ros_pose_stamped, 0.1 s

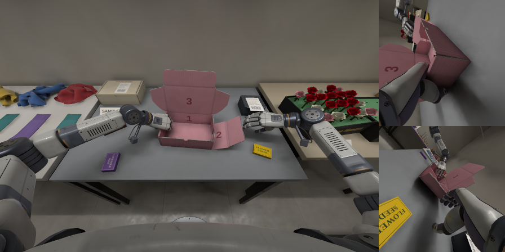R 534 -310 59, 31 40 -86, 5 90 43, 61, tips 15 9 124, 21 85 126, 4 84 125, -13 85 122, -28 87 110. L 573 126 19, 51 -4 -86, 11 99 2, 3, tips 15 -33 123, 20 -51 124, 6 -51 125, -12 -52 120, -27 -51 109. Base. Head 0 50. Camera 126 0 562, 65 0 -76, 0 -100 0
right_pose: {position: {x: 0.5340, y: -0.3101, z: 0.0594}, orientation: {x: 0.061, y: 0.963, z: 0.216, w: 0.149}}
right_gripper: {position: 0.0608}
right_thumb: {thumb_x: 0.0150, thumb_y: 0.0087, thumb_z: 0.1241}
right_index: {index_x: 0.0207, index_y: 0.0846, index_z: 0.1255}
right_middle: {middle_x: 0.0041, middle_y: 0.0844, middle_z: 0.1254}
right_ring: {ring_x: -0.0126, ring_y: 0.0851, ring_z: 0.1219}
right_little: {little_x: -0.0276, little_y: 0.0871, little_z: 0.1096}
left_pose: {position: {x: 0.5728, y: 0.1265, z: 0.0188}, orientation: {x: 0.054, y: 0.963, z: -0.006, w: 0.263}}
left_gripper: {position: 0.0031}
left_thumb: {thumb_x: 0.0149, thumb_y: -0.0332, thumb_z: 0.1234}
left_index: {index_x: 0.0197, index_y: -0.0511, index_z: 0.1240}
left_middle: {middle_x: 0.0062, middle_y: -0.0514, middle_z: 0.1246}
left_ring: {ring_x: -0.0119, ring_y: -0.0520, ring_z: 0.1202}
left_little: {little_x: -0.0273, little_y: -0.0509, little_z: 0.1087}
base: {forward: 0.0000, left: 0.0000, turn_left: 0.000}
head: {pan: 0.001, tilt: 0.869}

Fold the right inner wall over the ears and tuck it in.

right_pose: {position: {x: 0.5371, y: -0.2824, z: 0.0729}, orientation: {x: 0.058, y: 0.957, z: 0.240, w: 0.150}}
right_gripper: {position: 0.0604}
right_thumb: {thumb_x: 0.0155, thumb_y: 0.0082, thumb_z: 0.1238}
right_index: {index_x: 0.0207, index_y: 0.0842, index_z: 0.1252}
right_middle: {middle_x: 0.0038, middle_y: 0.0846, middle_z: 0.1255}
right_ring: {ring_x: -0.0126, ring_y: 0.0853, ring_z: 0.1219}
right_little: {little_x: -0.0276, little_y: 0.0867, little_z: 0.1094}
left_pose: {position: {x: 0.5718, y: 0.1258, z: 0.0128}, orientation: {x: 0.054, y: 0.964, z: -0.007, w: 0.261}}
left_gripper: {position: 0.0000}
left_thumb: {thumb_x: 0.0206, thumb_y: -0.0711, thumb_z: 0.1042}
left_index: {index_x: 0.0196, index_y: -0.0315, index_z: 0.1139}
left_middle: {middle_x: 0.0052, middle_y: -0.0409, middle_z: 0.1192}
left_ring: {ring_x: -0.0116, ring_y: -0.0495, ring_z: 0.1191}
left_little: {little_x: -0.0269, little_y: -0.0500, little_z: 0.1085}
head: {pan: -0.002, tilt: 0.869}
